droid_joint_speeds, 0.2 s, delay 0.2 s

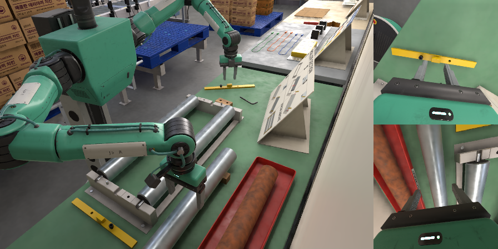R joints 98 56 -101 85 94 -86 -51, 648 -406 958, 1 0 -100, -99 17 -1, 84. L joints -48 121 27 106 104 -61 146, 532 434 905, 0 0 -100, 91 41 0, 44. Torso joints 603. Base. Camera 855 -780 1517, -36 72 -59, 91 41 -6

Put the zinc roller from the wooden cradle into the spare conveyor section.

[0.00, 0.01, 0.00, 0.01, -0.01, 0.00, 0.05, 0.24, 0.01, 0.00, 0.00, 0.01, 0.00, 0.00, 0.01, 0.60, 0.000, 0.000, 0.000, 0.00]
